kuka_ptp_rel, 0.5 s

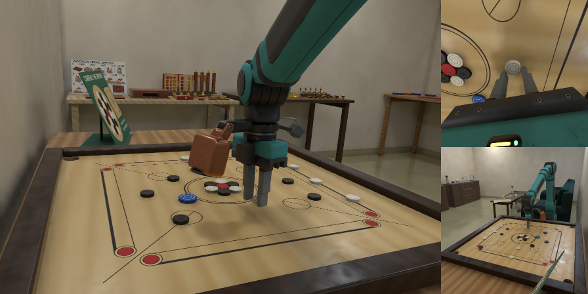R joints 7 7 113 0 60 -114, 676 -75 38, -1 0 -100, -96 -29 1, 30. Base. Camera 107 215 289, 91 -34 -23, -33 -94 5

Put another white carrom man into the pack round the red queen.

PTP_REL {A1 -2.65, A2 4.85, A3 -5.63, A4 0.00, A5 0.72, A6 2.65}
GRIP(27.0)
